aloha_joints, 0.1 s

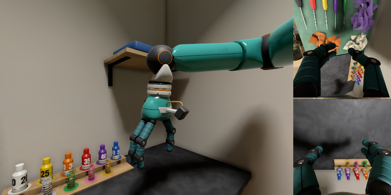R joints 71 92 -50 130 89 -81 -32, 395 -304 137, 8 0 -100, 1 100 0, 100, tips 0 -59 146, 12 58 147, -12 58 147. L joints 115 73 -88 132 -101 73 84, 444 160 183, 34 -2 -94, 94 -6 34, 30, tips 0 24 145, 12 -24 146, -12 -23 146. Torso joints 430. Base. Head -43 0. Camera 168 -61 279, 73 -68 0, -68 -73 0
[2.011, 1.282, -1.544, 2.312, -1.767, 1.281, 1.459, 0.24, 0.000, 0.024, 0.145, 0.012, -0.024, 0.146, -0.012, -0.023, 0.146, 1.232, 1.605, -0.879, 2.263, 1.548, -1.422, -0.556, 0.79, 0.000, -0.059, 0.146, 0.012, 0.058, 0.147, -0.012, 0.058, 0.147, 0.430, 0.000, 0.000, 0.000, -0.752, -0.001]

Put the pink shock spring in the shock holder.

done
